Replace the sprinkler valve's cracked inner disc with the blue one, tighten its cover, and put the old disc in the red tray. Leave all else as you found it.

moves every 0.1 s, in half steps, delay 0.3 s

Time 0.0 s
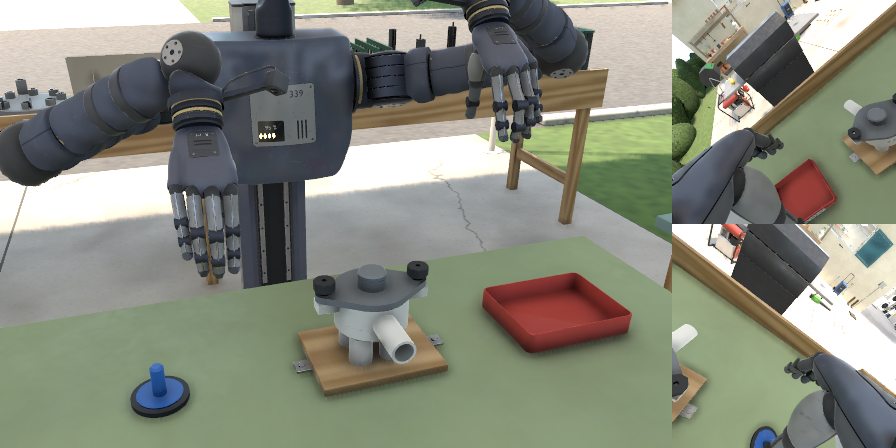C525 R469588420500600500526500403096t515488623i521606624m504606625r487607622l472604602e393576465 L557566474500600500474500597096t515512623i521394624m504394625r487393622l472396602e604553548

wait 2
Li501500500r500511501l500502501
Li502500500m501500500r500542494l502524507
Lm502500500r502564467l506554496
Li502500500r503553448l507562468
Lr502525452l504540454
Ll502514464
hold
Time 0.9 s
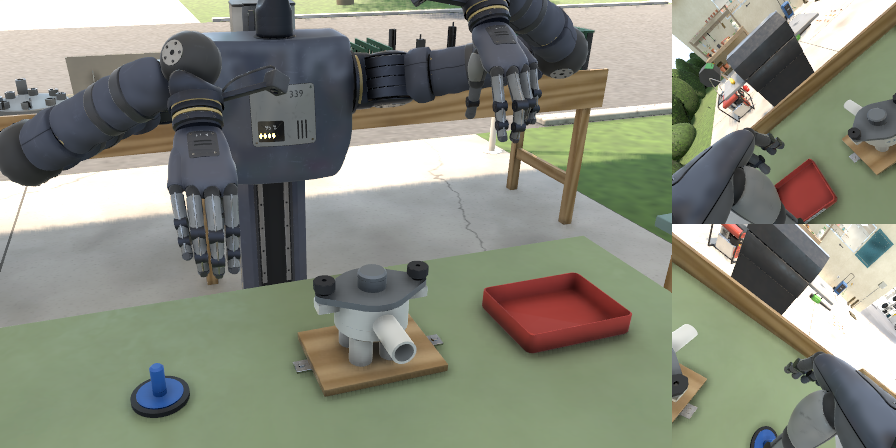C525 R469588420500600500526500403096t515488623i521606624m504606625r487607622l472604602e393576465 L557566474500600500474500597096t515512623i523395624m505394625r488435615l474421609e604553548

Lr500500498l501500497
Lr500500499l501500498
Ri501500500r500489501l500498501 Ll501500498
Ri502500500m501500500r500458494l502476507
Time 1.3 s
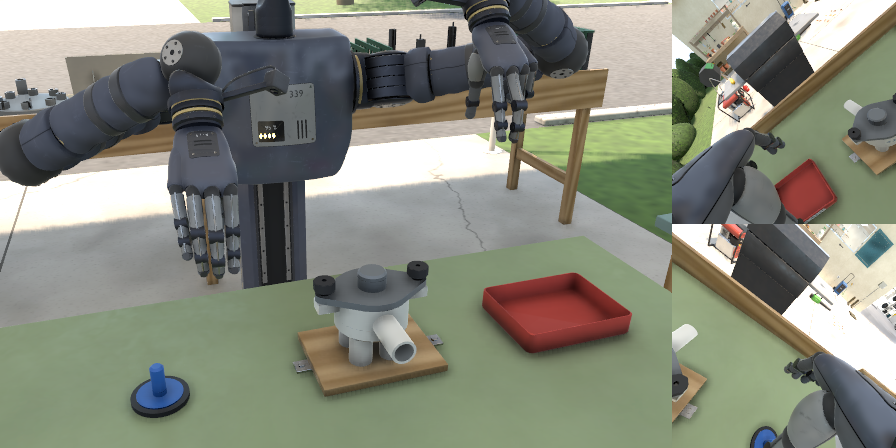C525 R469588420500600500526500403096t515488623i521606624m504606625r487607622l472604602e393576465 L557566474500600500474500597096t515512623i524395624m506394625r490460567l478462564e604553548

Rm502500500r502436467l506446496 Ll500500498
Rm502500500r503447447l507438468
Ri501500500r502475452l504460454
Ll500499499
Rl501500485
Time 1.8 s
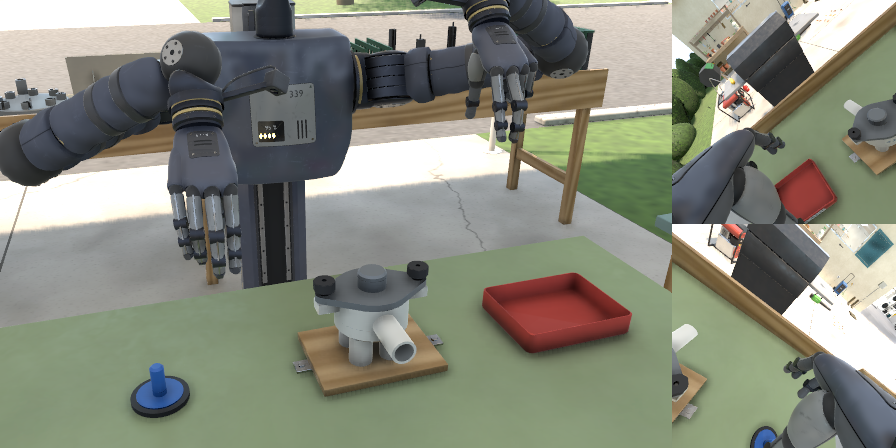C525 R469588420500600500526500403096t515488623i523605624m505606625r488565615l474579609e393576465 L557566474500600500474500597096t515512623i524395624m506394625r490460566l479462562e604553548

Rr500500498l501500497
R500494500r500500499l501500498 L500494500
R500482500e500482500 L500482500e500482500
R500466500l500500498e500466500 L500466500e500466500
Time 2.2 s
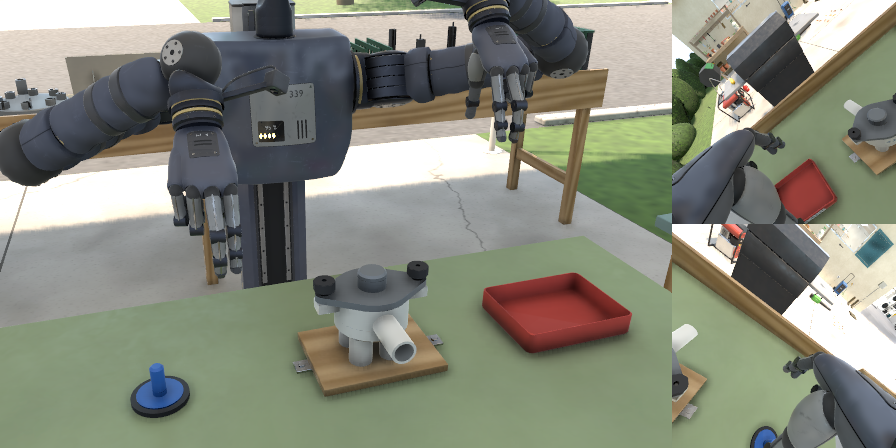C525 R469588420500600500526500403096t515488623i524605624m506606625r490540567l478539564e393576465 L557566474500600500474500597096t515512623i524395624m506394625r490460566l478461560e604553548

R500454502l500500498e500456500 L498454502e500456498
R498446502e502452500 L498446502e498454498
R500456500e502460500 L500456500e500460498
R500462500e500462500 L500464500e500462500
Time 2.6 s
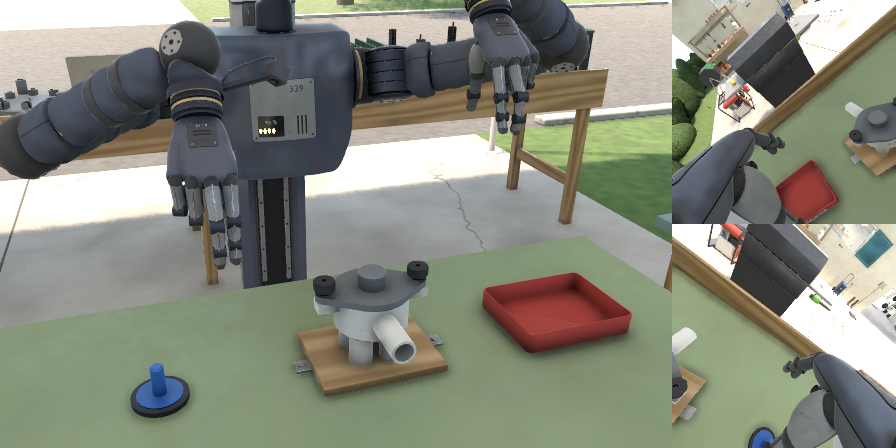C525 R469584420500600500526500403096t515488623i524605624m506606625r490540567l479539562e393572465 L557562474500600500474500597096t515512623i524395624m506394625r490460566l478461560e604550547

R500464500e498462500 L500464500e500462502
R500466500e500466500 L500466500e500466500
R500474500e498470500 L500474502e502470502
R500488500e496482501 Le503480504
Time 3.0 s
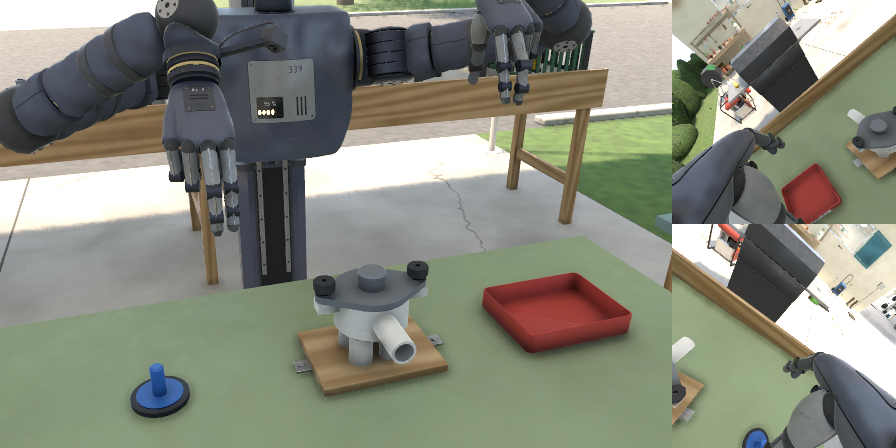C525 R469574420500600500526500403096t515488623i524605624m506606625r490540566l478539560e394562465 L557552474500600500474500597096t515512623i524395624m506394625r490460566l478461560e604540547

L500498500
hold
hold
hold
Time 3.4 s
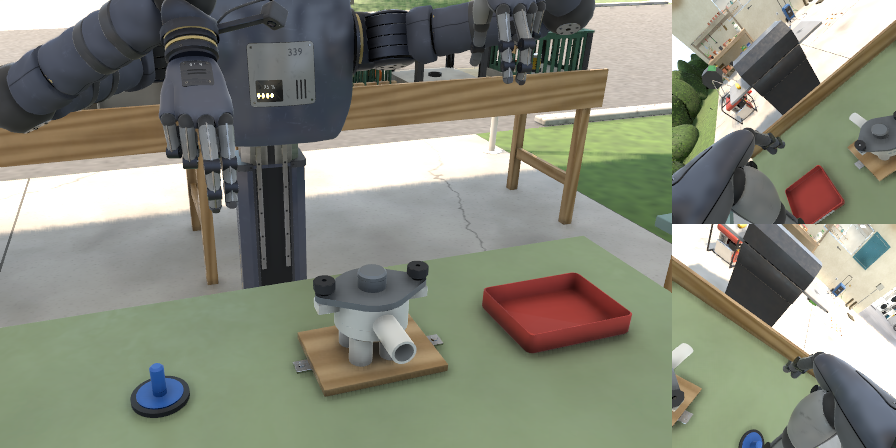C525 R469568420500600500526500403096t515488623i524605624m506606625r490540566l478539560e393556465 L557546474500600500474500597096t515512623i524395624m506394625r490460566l478461560e604534548

B501500500
B510500503
B524500508
B536500512
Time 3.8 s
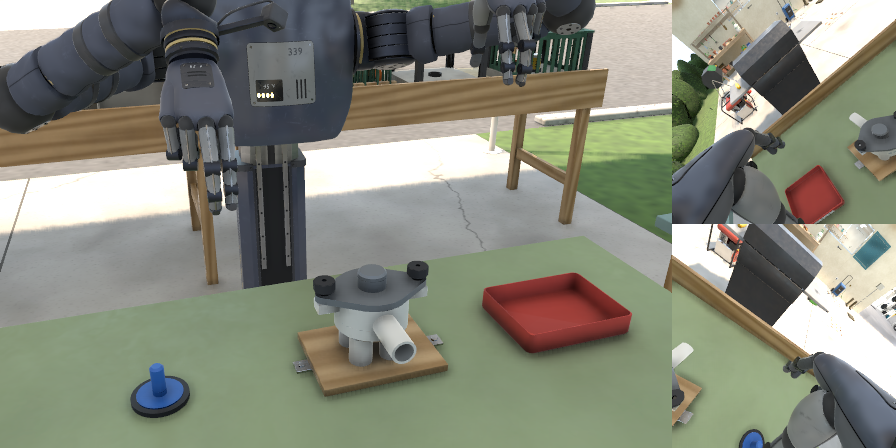C525 R469569420500600500526500403096t515488623i524605624m506606625r490540566l478539560e393556465 L557546474500600500474500597096t515512623i524395624m506394625r490460566l478461560e604534548

B538500512
B529500510
B514500505
hold
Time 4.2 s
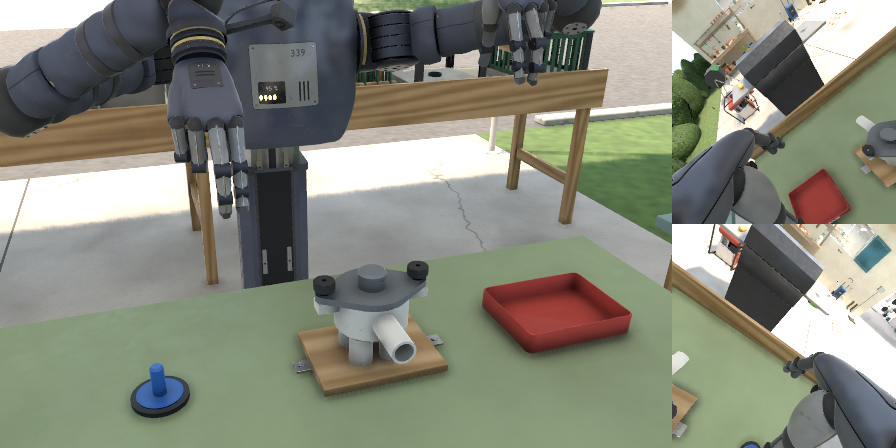C525 R474568413500600499528499404096t515488623i524605624m506606625r490540566l478539560e398556455 L561546468500600499473501596096t515512623i524395624m506394625r490460566l478461560e607534541

hold
hold
hold
hold
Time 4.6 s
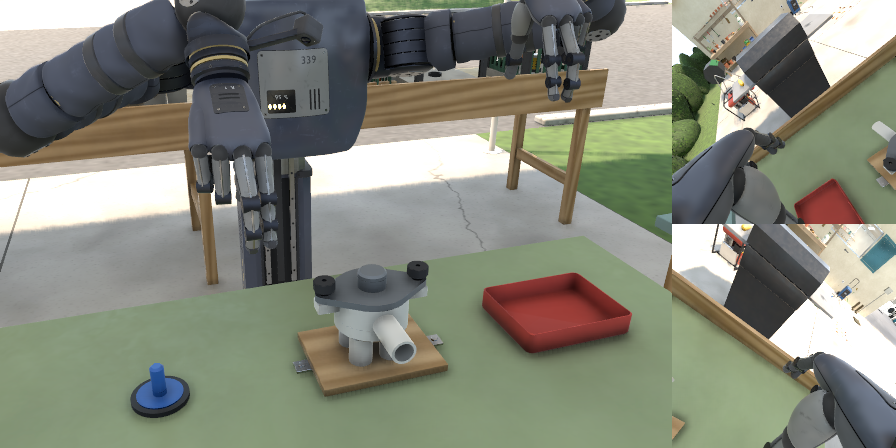C525 R481570401500600501529501404096t515488623i524605624m506606625r490540566l478539560e402556446 L567547458500600501471499596096t515512623i524395624m506394625r490460566l478461560e610534537

hold
hold
hold
hold
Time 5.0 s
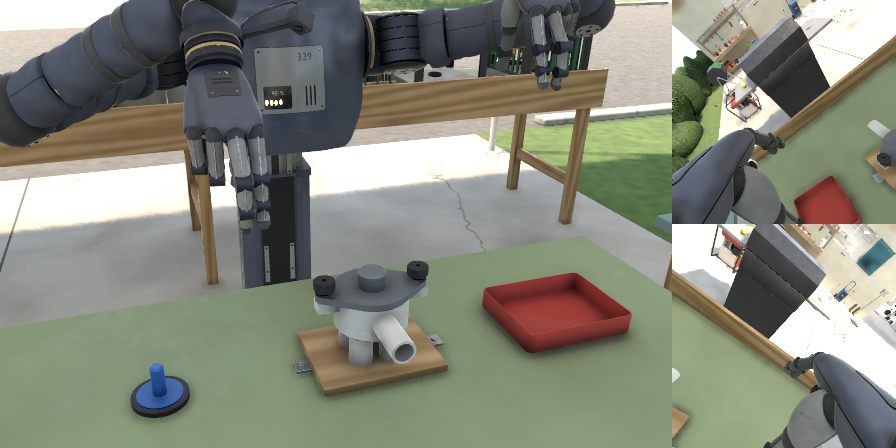C525 R479568405500600500529500404096t515488623i524605624m506606625r490540566l478539560e402556447 L565546462500600500471500596096t515512623i524395624m506394625r490460566l478461560e610534536

R500500500 L500500500
R503506495502500500500
R508506501505500495500
R516504510508500489500
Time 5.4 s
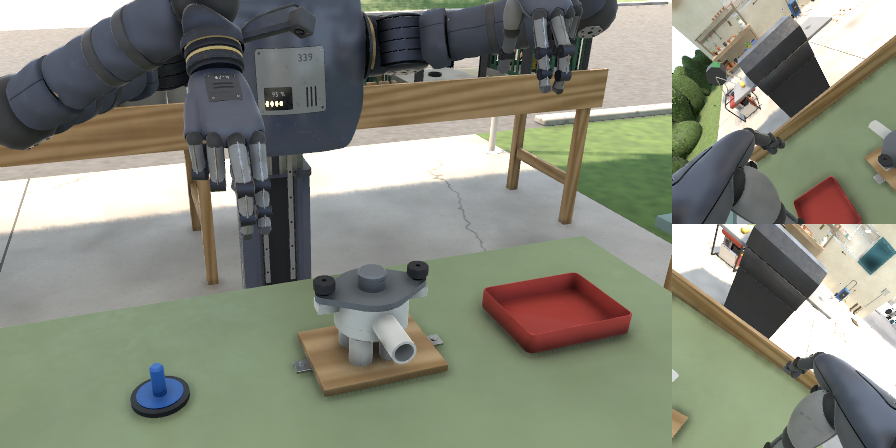C525 R479568405500600500529500404096t515488623i524605624m506606625r490540566l478539560e402556446 L565546462500600500471500596096t515512623i524395624m506394625r490460566l478461560e610534536

R521506517511502482500e498504500
R530510521514504475500e490508504
R536510524519504470500e492512503
R543510529527504465500e492512503
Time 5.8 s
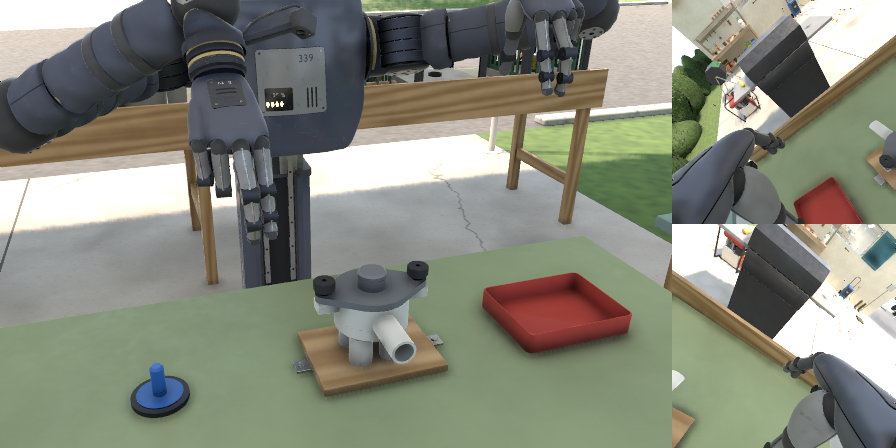C525 R481570405504600504529502404096t515488623i524605624m506606625r490540566l478539560e402557446 L566546461500600500471500596096t515512623i524395624m506394625r490460566l478461560e610534536

R549506537534508458500e492516503
R552496542541512453500e489520506
R552490546549512451500e491522506
R552482548556514448500e491520506
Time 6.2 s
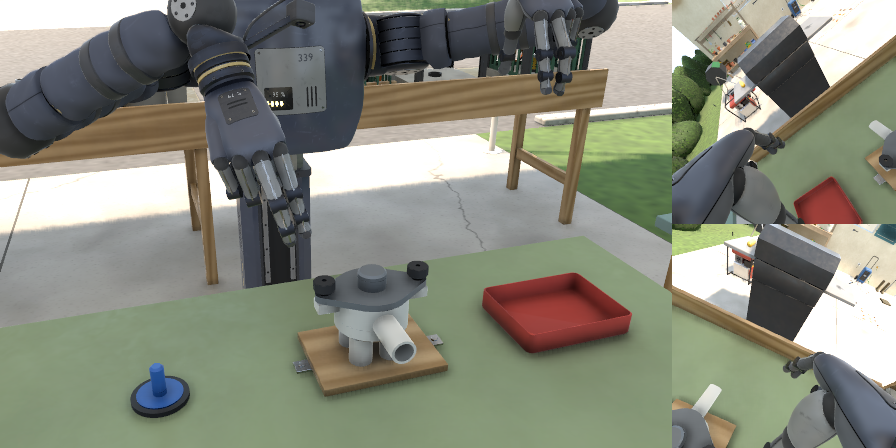C525 R490572411526595518528511405096t515488623i524605624m506606625r490540566l478539560e401559447 L565546461500600500471500596096t515512623i524395624m506394625r490460566l478461560e610534536

R550470546564520447500e485526509
R545456541574522445500e487526508
R538446534584522444500e484528511
R528436522594524444500e486526510
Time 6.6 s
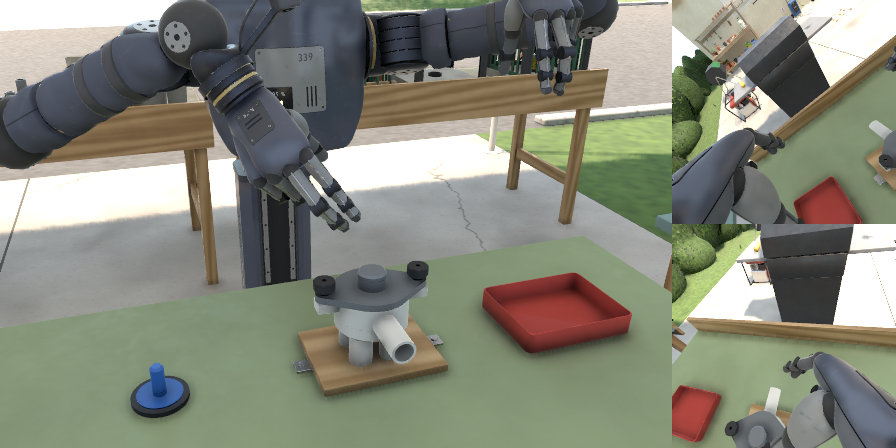C525 R503569422560567544527535410096t515488623i524605624m506606625r490540566l478539560e399563448 L565546461500600500471500596096t515512623i524395624m506394625r490460566l478461560e610534536

R515428506603526447500e484528513
R502428488611526447500e486528512
R491430467619524448500e484530515
R479436449625520449500e484528515
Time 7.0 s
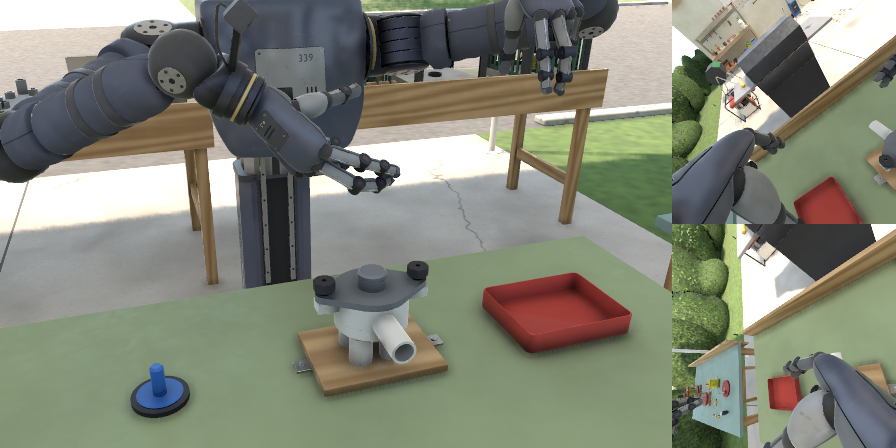C525 R513554430585503553536571439096t515488623i524605624m506606625r490540566l478539560e396569450 L565546461500600500471500596096t515512623i524395624m506394625r490460566l478461560e610534536

R474442437628516451500e484520513
R471450434628514451500e487506508
R473456435624512451500e488494504
R476466443616508455500
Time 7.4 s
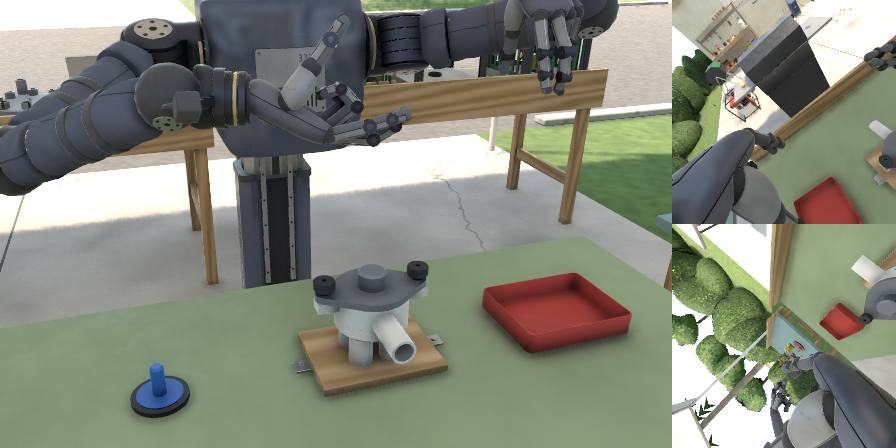C525 R511536422579439507561579503096t515488623i524605624m506606625r490540566l478539560e392575453 L565546461500600500471500596096t515512623i524395624m506394625r490460566l478461560e610534536

R482478452611506458500
R483494460609508460500
R484512466607508462500
R483532472604510465500e491468497
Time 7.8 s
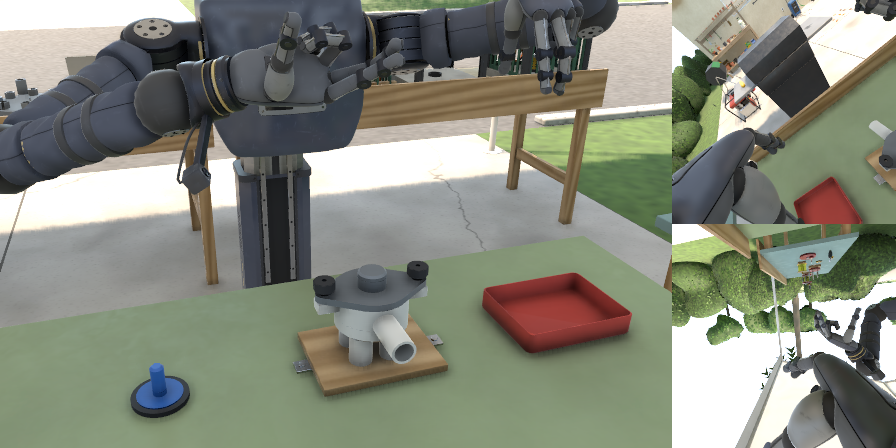C525 R504527405552441439584524549096t515488623i524605624m506606625r490540566l478539560e390573454 L565546461500600500471500596096t515512623i524395624m506394625r490460566l478461560e610534536

R480546479602514465500e493466497
R478558489598520468500e495464497
R475568498595524472500e492468499
R471572509591526475500e492468501
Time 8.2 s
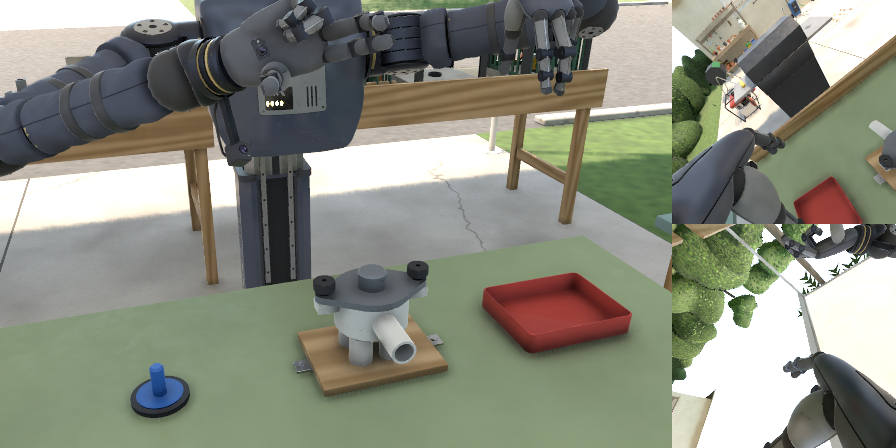C525 R500531396537494407584460536096t515488623i524605624m506606625r490540566l478539560e389566453 L565546461500600500471500596096t515512623i524395624m506394625r490460566l478461560e610534536

R469574519586530478500e492468501
R464572528578536483500e496470499
R459570533571538488500e492470501
R457566537563538492500e492474501
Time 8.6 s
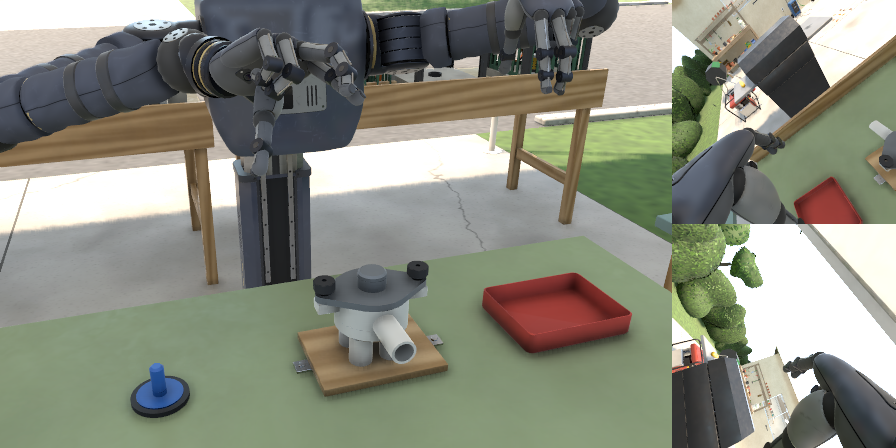C525 R495548395527553420573434481096t515488623i524605624m506606625r490540566l478539560e387559453 L565546461500600500471500596096t515512623i524395624m506394625r490460566l478461560e610533536

R454558542558540495500e496476503 Le500496500
R453554546550540498500e496478503
R455544544543538501500e494476503
R456538542537534504500e498480502
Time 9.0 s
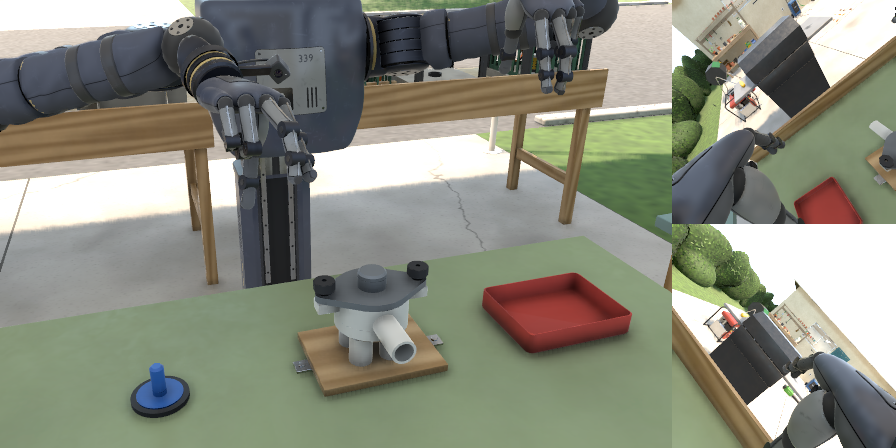C525 R486565404517586452553451431096t515488623i524605624m506606625r490540566l478539560e385553453 L566546461500600500471500596096t515512623i524395624m506394625r490460566l478461560e610534536

R457532537531532505500e500484502
R463524534527528506500e496486503
R466518530521524507500e498492500
R472514525515520506500e502494500
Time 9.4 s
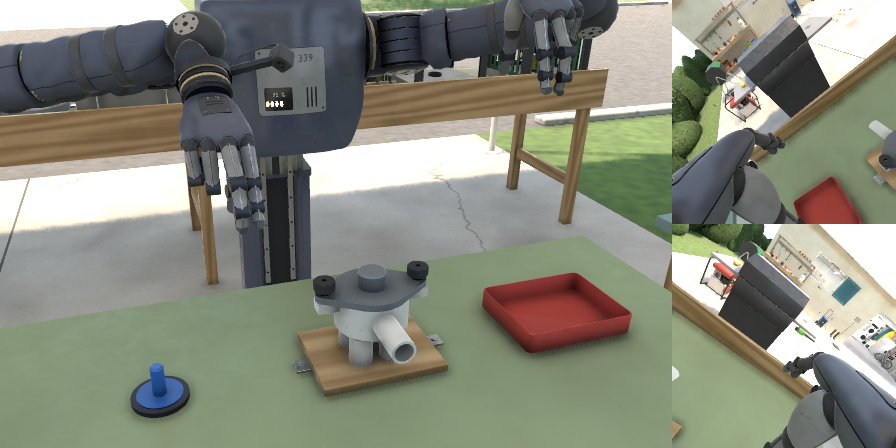C525 R475576415508598480529479407096t515488623i524605624m506606625r490540566l478539560e384549454 L565546461500600500471500596096t515512623i524395624m506394625r490460566l478461560e610534536

R479512520513514504500e498490502
R486508514509510505500
R493500507505506503500
R498500502
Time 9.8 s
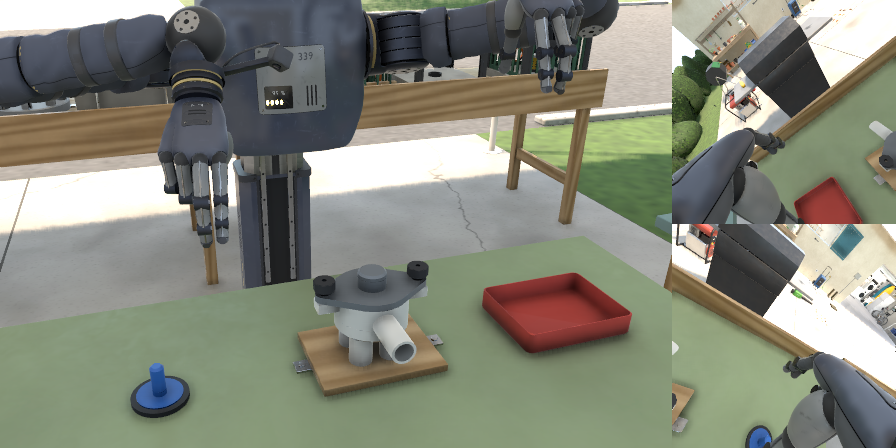C525 R467580422502600496510495401096t515488623i524605624m506606625r490540566l478539560e383546454 L565546461500600500471500596096t515512623i524395624m506394625r490460566l478461560e610533536

hold
hold
Rt500508501i500489501m500492500 L500500502500534500500t500492501i500511501m500508500
Rt500512501i500485501m500488500 L500500500500568500500t500488501i500515501m500512500
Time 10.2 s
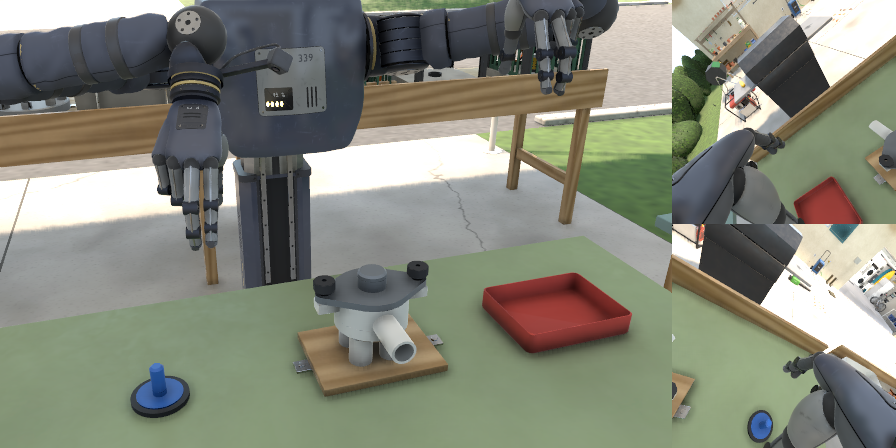C525 R465582424500600500505500400096t515488623i524605624m506606625r490540566l478539560e383546455 L565546461500600500471500596096t515512623i524395624m506394625r490460566l478461560e610534536

R507504503500502500500t500512501i500486500m500488500 L502500502500588500500t500488501i500514500m500512500
R513506504500504500500t500512500i500489500m500488500 L502500502500598502500t500488500i500511500m500512500
R513508504500504500500t500513500i500488500m500488500 L502500500500602502500t500487500i500512500m500512500
R512508502500504500500t500513500i500489500m500488500 L500500498500602500500t500487500i500511500m500512500e496514474
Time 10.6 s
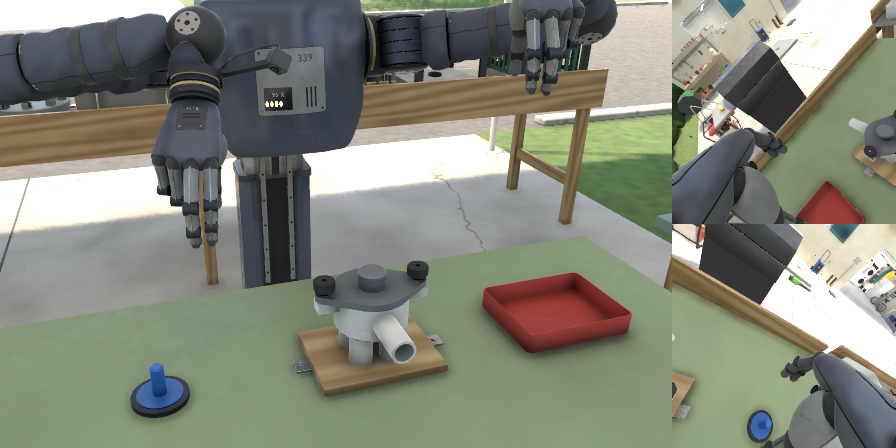C525 R465582424500600500505500400083t515497624i524593626m506597625r490540566l478539560e383546455 L565546461500600500504499600083t515503624i524407626m506403625r490460566l478461560e611537539

R514510502500506500500t500510500i500495500m500489500 L498500498500602500500t500489500i500505500m500511500
R519510503500506500500t500504500i500497500m500495500 L500500500500604500500t500496500i500503500m500505500
R523514506500508500500t500503500m500496500 L500502500498604500500t500497500m500504500
R528516508500510500500t500503500i500496500r500500499l501500499 L500502500498600500500t500492499i499506499m500504499r500500499l501500499
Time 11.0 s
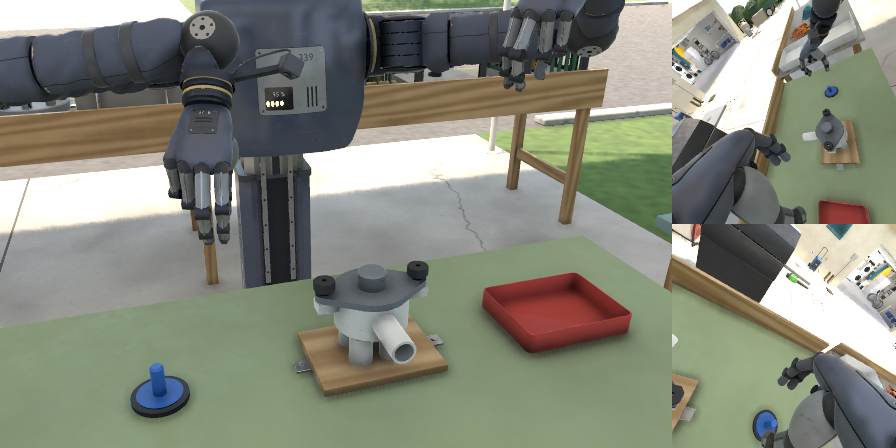C525 R468583425500600500502500400055t515511624i524579625m506583625r490540566l478539560e386546453 L566546461500600501573499569055t515489624i524421625m506417625r490460566l478461560e611542536

R532516507500510500500t501515498i499491499m500492498r500500497l501500497 L500500500500586500500t500499500i500501500m500501500e468482440
R532516507500510500500t500504500i500497500m500497500r500500499l500500499 L498502498500568498500e473466462
R530518511500510500500t500498500i500503500m500501500r500500501 L489514496500544498500e482474479
R530518511500510500500l500500501 L479532493500524500500r500500501l500500501e492498487
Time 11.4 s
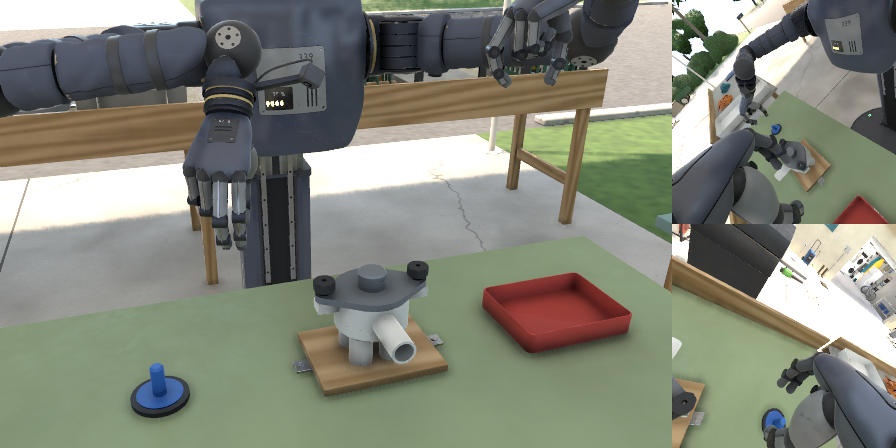C525 R474587426500600500495500400046t515516624i524577625m506578625r490540566l479539560e393547450 L565546461499600500600501499043t515482624i523424625m506423625r490460566l479461560e605543521

R532516509500510500500e537490488 L467554483500522500500e488518476
R534518507500510500500e541478491 L456574477500528500500e482530464
R532518507500510500500e541486491 L449584474500530500500e477534461
R532518507500510500500e541488493 L447586472500530500500e475534459
